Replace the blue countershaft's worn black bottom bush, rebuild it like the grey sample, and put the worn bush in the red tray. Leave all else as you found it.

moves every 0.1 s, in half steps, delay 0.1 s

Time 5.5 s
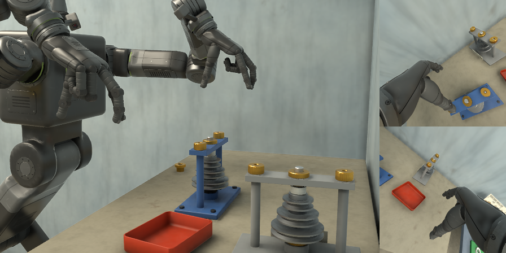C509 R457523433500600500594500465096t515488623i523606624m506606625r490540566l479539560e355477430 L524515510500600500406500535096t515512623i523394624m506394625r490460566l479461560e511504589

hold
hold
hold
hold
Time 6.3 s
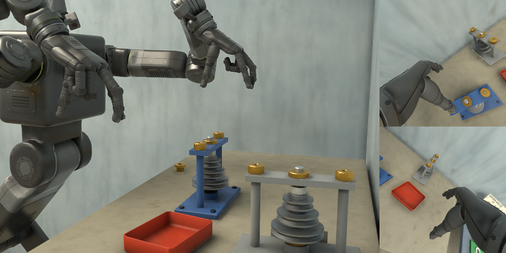C509 R456523433500600500594500465096t515488623i523606624m506606625r490540566l479539560e355478430 L524515510500600500406500535096t515512623i523394624m506394625r490460566l479461560e510504588

hold
Rt500503501i500494501m500497500 L497514516500508500500t500497501i500506501m500503500e505502526
Rt500508501i500489501m500492500 L495530532500516500500t500492501i500511501m500508500e508502555
Rt500512501i500486501m500488500 L494554556500526500500t500488501i501514501m500512500e510508594
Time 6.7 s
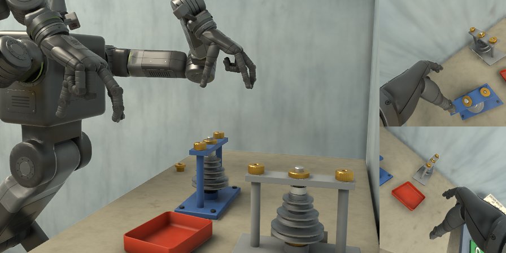C509 R456523433500600500594500465096t515488623i523604625m506606625r490540566l479539560e355478430 L523515511500600500407500536096t515512623i523396625m506394625r490460566l479461560e511504590

Rt500511500i501488500m500488500 L491570570500534500500t500489500i501512500m500512500e504528612
Rt500511500i501489500m500488500 L486584579500538502500t500489500i500511500m500512500e494550620
Rt500512500i500489500m500488500 L487584575500538502500t500488500i500511500m500512500
Rt500514500i500489500m500488500 L489568559500530502500t500486500i500512500m500512500
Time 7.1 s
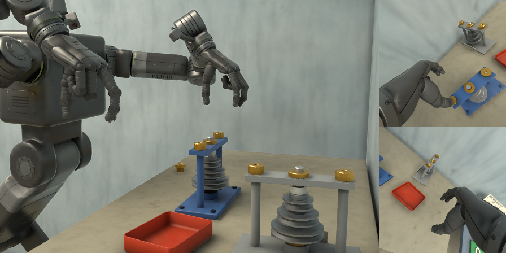C509 R456523434500600500594500465071t515503624i524587626m506591625r490540566l479539560e355478430 L522529524500600500417500555071t515497624i524413626m506409625r490460566l479461560e511510611

Rt500512500i500490500m500488500 L493548541500528500500t500488500i500510500m500512500
Rt500509500i500495500m500495500 L495526521500548500500t500491500i500505500m500505500
Rt500502500i500497500m500495500 L500510510500574500500t500498500i500503500m500505500
Rt500502500m500497500 L503500505500588502500t500498500i500501500
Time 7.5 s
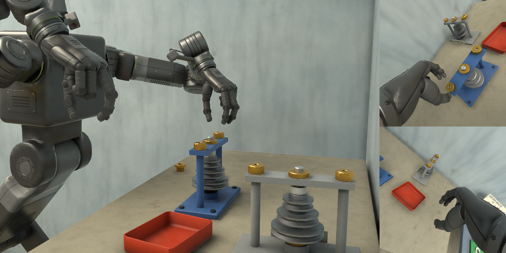C509 R456523434500600500594500465043t515517624i524574626m506577625r490540566l479539560e355478430 L520540532500600500434500575043t515483624i524426626m506423625r490460566l479461560e508517626

Rt500504499i500496499m500497499 L503498503500592502500t500497499i500503499m500503499
Rt501517496i499491498m500492497r500500498l500500498 L502498500498594500500t501483497i499509498m500508498r500500497l500500498
Rt500503500i500499500m500498500r500501500l501500500 L500498500498594500500t500497500i500501500m500502500r500500499l501500500
Rt500496501i500504501m500501501r500500501 L500498502498594500500t500503501i500497501m500499501r500500501
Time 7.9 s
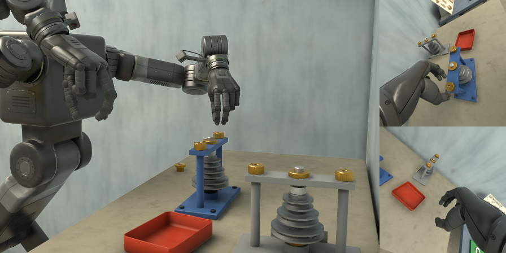C509 R456523434500600500594500465032t515524623i524570625m506572624r490540566l478539559e355478430 L520540533500600501489499599032t515476623i524430625m506428624r490460566l478461559e507518628

Rr500500501l500500501 L500498502500596500500l500500501
L500498502498596500500
Rm500501500 L500498500498594500500i500499500
L502498502500594500500
